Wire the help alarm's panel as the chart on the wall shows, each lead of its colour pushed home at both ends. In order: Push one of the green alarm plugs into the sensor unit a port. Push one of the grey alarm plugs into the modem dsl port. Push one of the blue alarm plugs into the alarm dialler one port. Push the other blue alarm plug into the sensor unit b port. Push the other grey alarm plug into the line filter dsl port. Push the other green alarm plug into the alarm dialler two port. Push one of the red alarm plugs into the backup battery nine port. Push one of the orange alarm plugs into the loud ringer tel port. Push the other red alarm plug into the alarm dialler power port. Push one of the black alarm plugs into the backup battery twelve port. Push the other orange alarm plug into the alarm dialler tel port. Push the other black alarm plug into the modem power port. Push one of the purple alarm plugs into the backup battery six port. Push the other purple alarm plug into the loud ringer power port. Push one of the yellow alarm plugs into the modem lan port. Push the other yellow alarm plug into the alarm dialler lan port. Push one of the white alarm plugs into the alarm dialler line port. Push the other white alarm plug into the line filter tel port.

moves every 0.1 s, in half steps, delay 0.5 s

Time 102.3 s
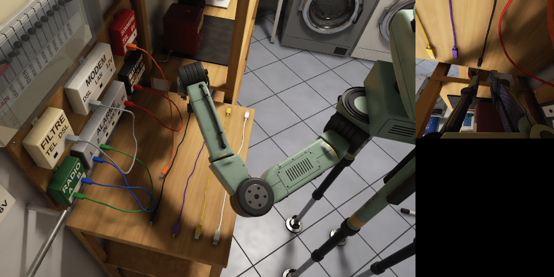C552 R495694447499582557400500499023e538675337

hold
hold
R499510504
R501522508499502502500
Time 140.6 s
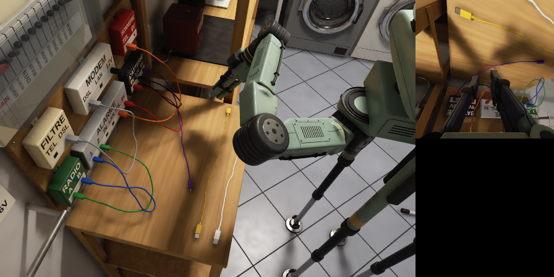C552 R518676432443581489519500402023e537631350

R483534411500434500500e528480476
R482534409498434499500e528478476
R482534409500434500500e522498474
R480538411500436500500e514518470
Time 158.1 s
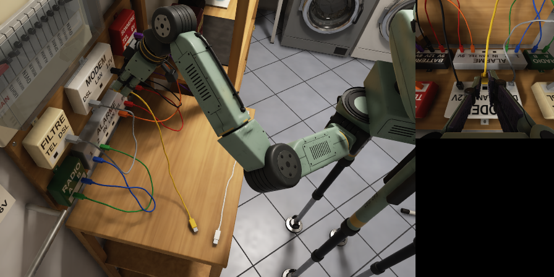C552 R454638396444582513478500402014e543638337

R485500503
R487500503
R487502503
R487504503
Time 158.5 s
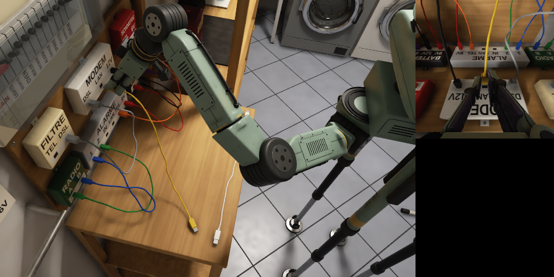C552 R449639397445582512478500402014e541637340

R487504503
R485504503
R482506503
R481506505
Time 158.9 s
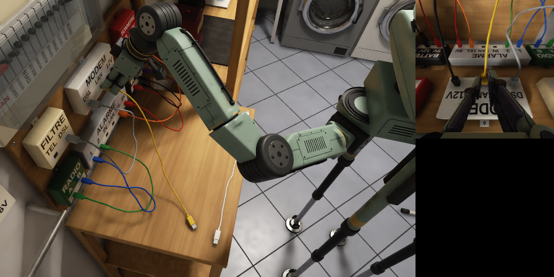C552 R447639397445583512478500402014e539637342

R481506505
hold
R485506503
hold
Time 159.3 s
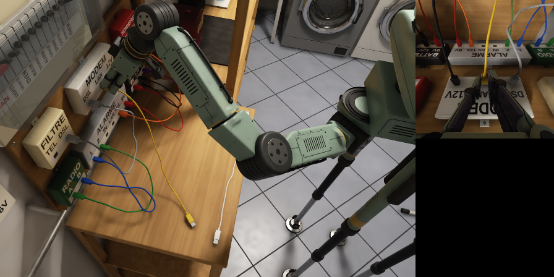C552 R446638397446583512478500402014e539637343

hold
R492502501
R497500500502500504510
R499500502502500504509
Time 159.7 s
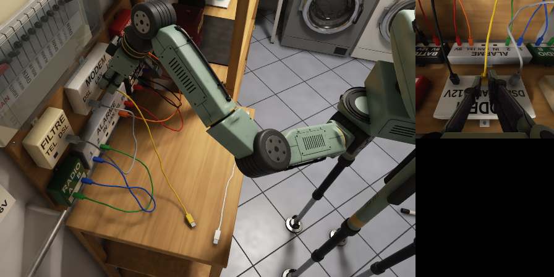C552 R445638398446583512478500402014e538637345

hold
R500500500
R501498498
R507492498
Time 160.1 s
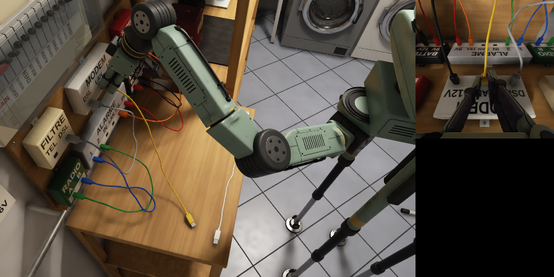C552 R445638398446583512478500402014e538637345

R517484496e509486492
R538472492e519482480
R558470486500496500500e526484469
R574492470500482500500e537492453
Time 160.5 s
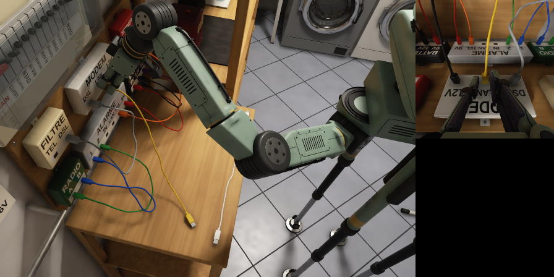C552 R445638398445582512478500402023e538637344

R574520457498464499500
R563544449498446499500
R548556449501436498500
R541564448501432498500
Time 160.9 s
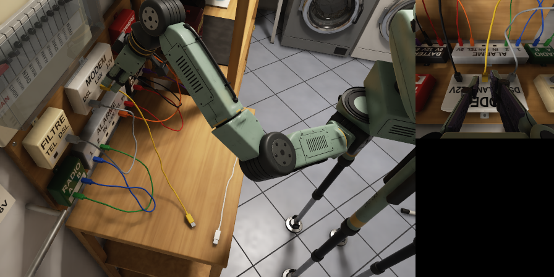C552 R450634397444582512479500402023e540635341

R539566447501432498500e517494486
R539566447498432499500e523472491
R540568445498430499500e519472495
R538566448498432499500e507486501
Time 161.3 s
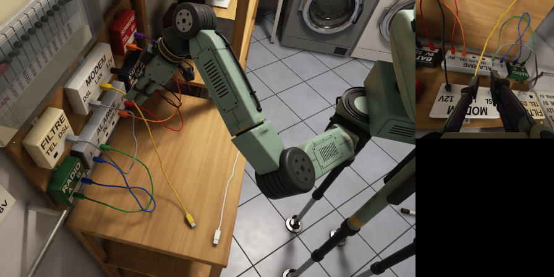C552 R465639388443582495508500400023e548635331

R538568448501432498500e507482504
R539570447501430498500e505484504
R541570448500430500500e502488504
R541572451500432500500e499494504
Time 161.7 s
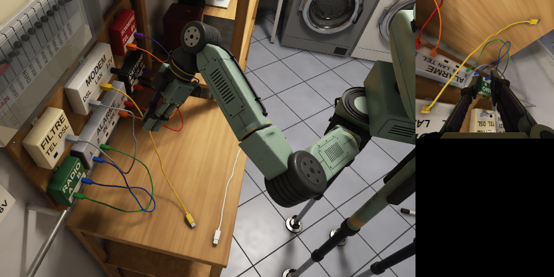C552 R473653376452582468556500417023e553633327

R541572451500434500500e497504500
R541574448500432500500e499500502
R538574451501432498500e497508497
R538574454501432498500e497510497
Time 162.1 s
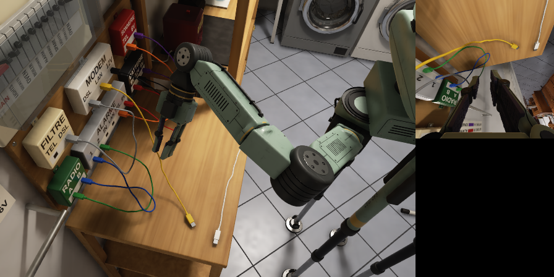C552 R481668365474582449589500454023e555630327

R536570457500436500500e498510496
R526562462500446500500e497516495
R519554471500458500500e495516496
R508544484500474500500e496504502
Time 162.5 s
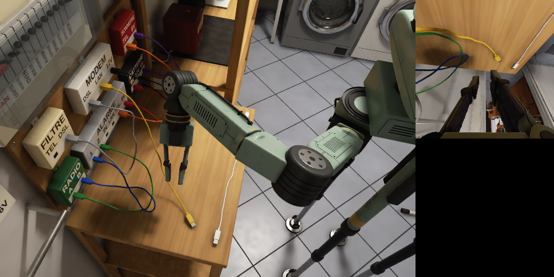C552 R490683354501582442600500502023e555629328

R502530494e498494506
R500514500
R500506500500500500500
R500500500
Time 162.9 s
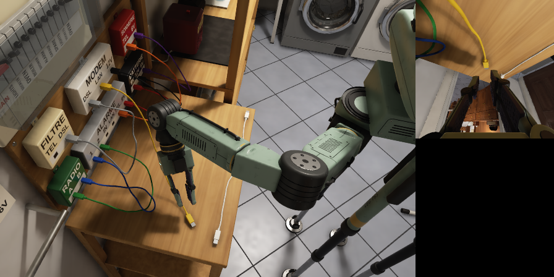C552 R496698346525582448590500544023e554632327

hold
hold
R501508496506500505500
R504518493514498509500
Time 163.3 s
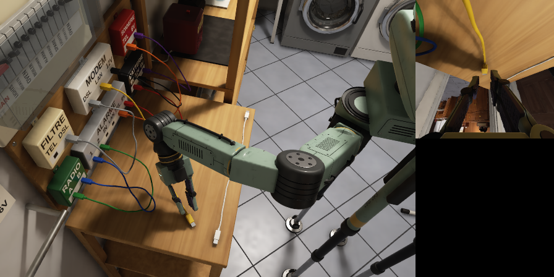C552 R497703344530582450586500551023e553632327

R506528489515498510500
R504530493512498507500
R503524497
R501516498
hold
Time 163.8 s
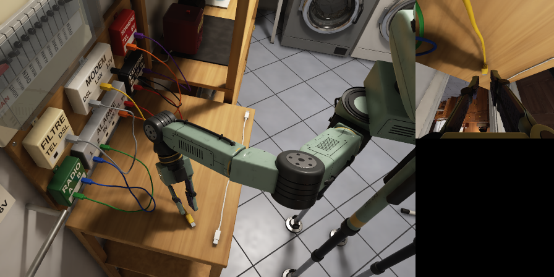C552 R497704344529583451586500551023e554633327

R500502500502500501477
hold
R500500500
hold
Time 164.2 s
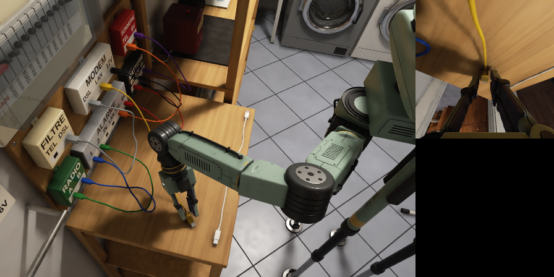C552 R498709342525588459585500553023e558636322

hold
hold
hold
hold
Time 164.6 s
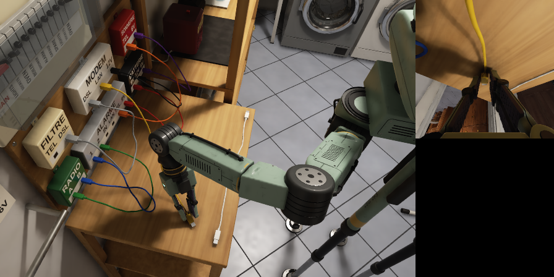C552 R498710342524588460585501553017e558636321

R500498500
R499490502
R498478506498504499500
R497460513498512499500
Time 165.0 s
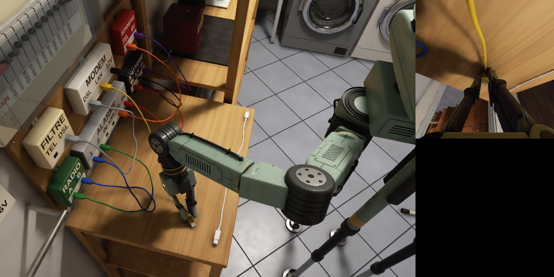C552 R498710342525588460585500553014e558636321

R498446522498522499500e505464512
R501448527498538499500e512460510
R503458534498552499500e515466507
R499464538498560499500e515472504
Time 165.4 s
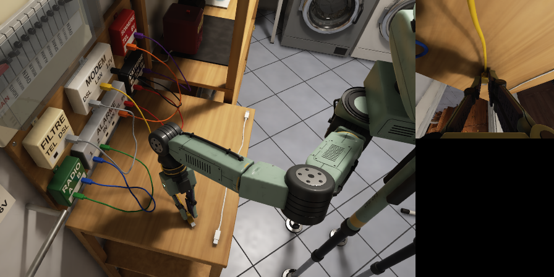C552 R498710342524588460585500553014e558636321

R491468539496560499500e512474505
R479470545496562499500e501498498
R465470549497564500500e493518496
R449470552498564499500
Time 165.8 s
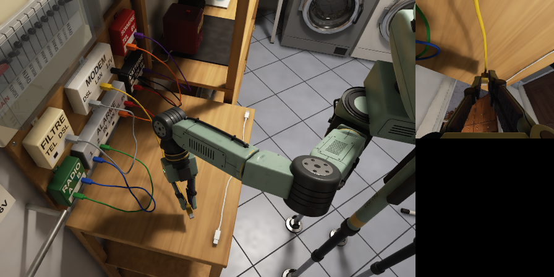C552 R498700346518587455593500538014e559630323

R438470553497562500500
R430470556497564503500e477516509
R430474556497564503500e476530504
R433476556497564503500
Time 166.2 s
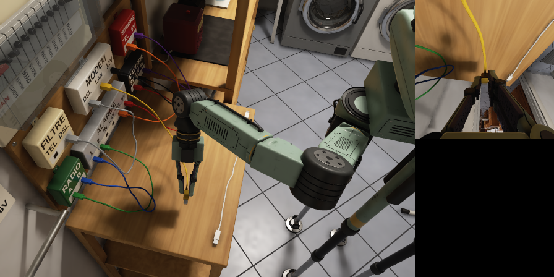C552 R497694354500586449600500500013e562626324

R440478554497562503500
R444478552499562504500
R448480553500564503500e497516495
R453484554500566503500e499518492
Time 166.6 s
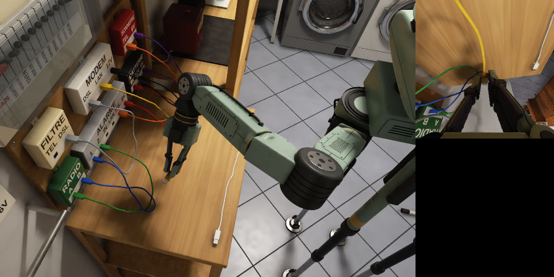C552 R484686366474585455587499450013e558629325

R457486552501564506500e499520492
R462490549501562506500e499528489
R469494547500558503500e498528490
R474498541502552501500
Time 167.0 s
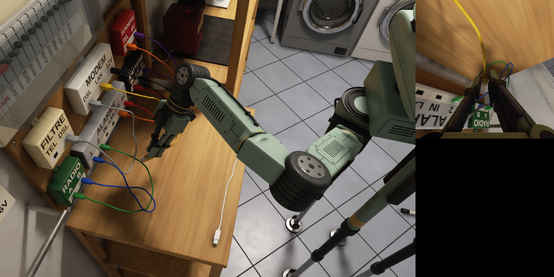C552 R470681378455584469555499417013e554633326

R476502532502540501500
R478502521502526501500
R481500513500516503500
R489500507
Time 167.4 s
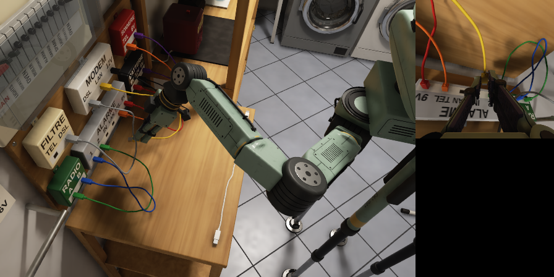C552 R461678389444583493512499401013e553637325

hold
hold
hold
hold
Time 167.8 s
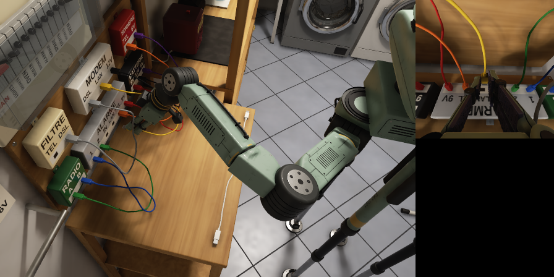C552 R456678396444582510482500402013e551643325

R490500502
R482500503
R478502505
R479500503
R482500503
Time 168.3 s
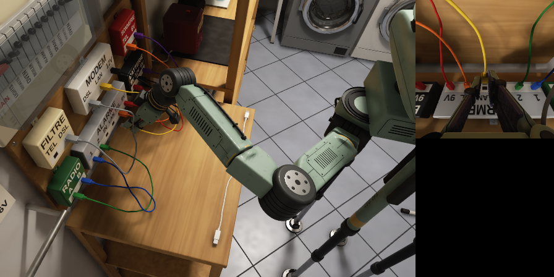C552 R455678397444582512479500402013e551644325

R485500503e492496509
R485500503e492496509
R486498501e492498509
R487502503e494500508
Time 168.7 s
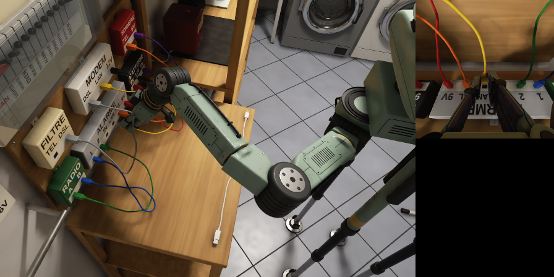C552 R451678398444582512479500402013e549644327

R487502503
R487504503
R485504503
R483506502
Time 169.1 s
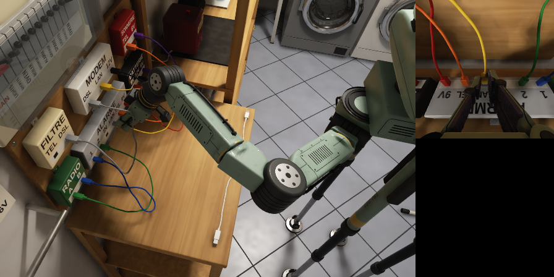C552 R448678398444582512479500402014e547644329

R482506503
R481506505
R482506503
R482506503
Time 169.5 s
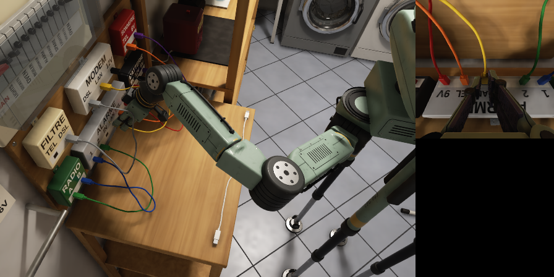C552 R447678399444582512479500402014e545644331

hold
hold
R490502502
R497500500502500504510
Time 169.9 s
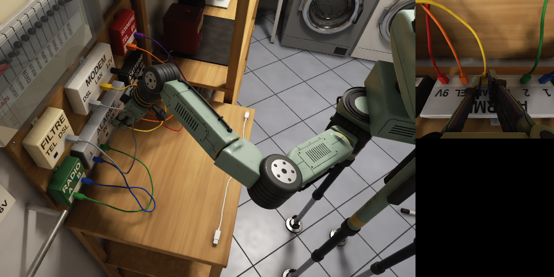C552 R445678399445583511479499402013e544644332

R498498499502500504509
hold
hold
R502498501
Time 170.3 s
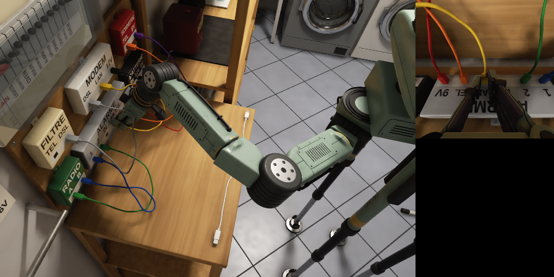C552 R445678399445583511479499402013e544644332

R507492501
R515484497
R530468491
R545450490e529468480
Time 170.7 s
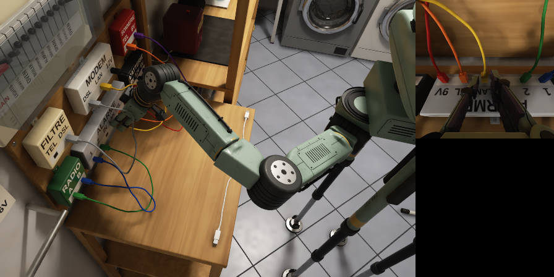C552 R445678399444582512479500402023e545644331

R557428488e536458478
R566412487e541454479
R570404485e544452482
R570402485e538460485
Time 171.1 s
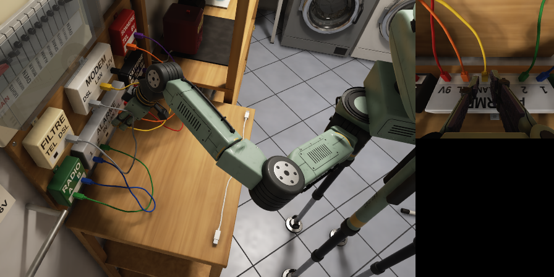C552 R447675398443582512479500402023e546643330

R570402485e526482488
R573410480500498497500e526484488
R577456463500484497500e544484474
R580500444501466498500e563488461
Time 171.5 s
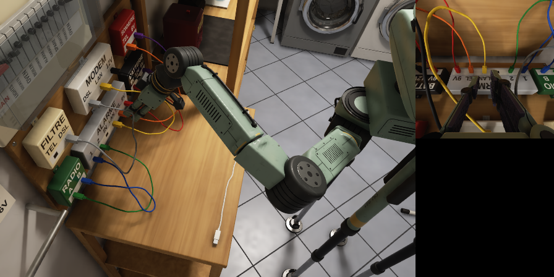C552 R460659396443581512479500402023e553636326

R573544428501452498500e568498458
R562568422500444497500e566498464
R559580419498440499500e561498470
R558582421498440499500e554498475
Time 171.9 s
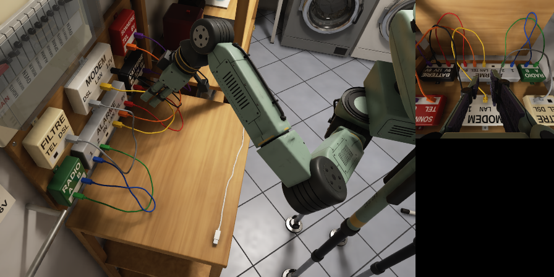C552 R475640392443582511481500402023e560630322

R557582422501440498500e548500480
R558584421501440498500e542504483
R558584423500442497500e537504487
R556582427500444497500e530506489
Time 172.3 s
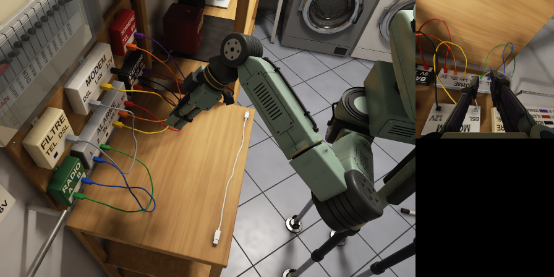C552 R488648379443582494511500401023e574629314

R556584427498444499500e526510488
R556584427500444500500e523514488
R554584428500444500500e519520487
R550582433501446498500e516508493
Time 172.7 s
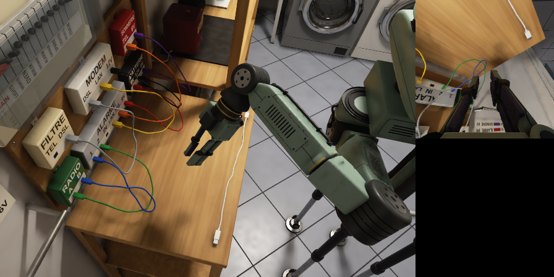C552 R502668360452582468556501417023e585629309

R539574447501456498500e510502498
R526562459498466499500
R512544479498482499500
R505530491500492500500
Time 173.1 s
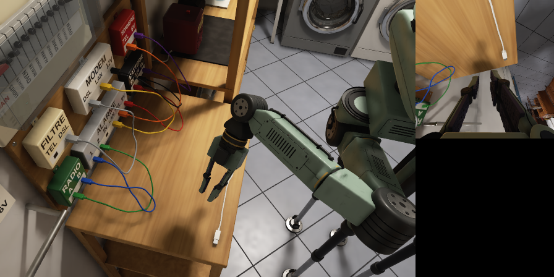C552 R514686344469582451585500447023e592632306

R501514498
hold
hold
hold
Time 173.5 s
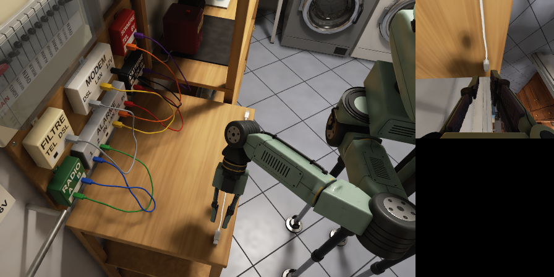C552 R521700334485582444596500474023e594634305

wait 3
R498512496
R498524493
R498534493
R499536494e494514498
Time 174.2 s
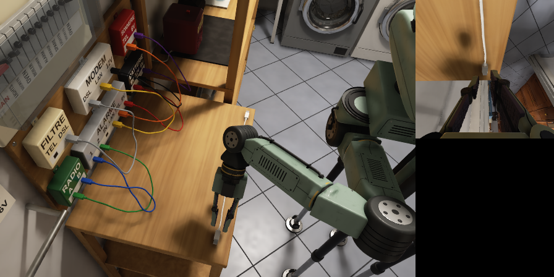C552 R521703333486582444597500475023e593636304

R501528496e496508499
R501518498
hold
R499502502500500500477
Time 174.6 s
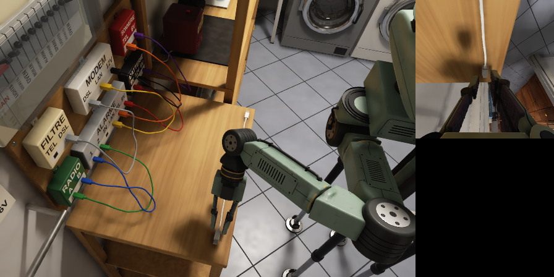C552 R521706332486582444597500475023e593638304

hold
hold
hold
hold
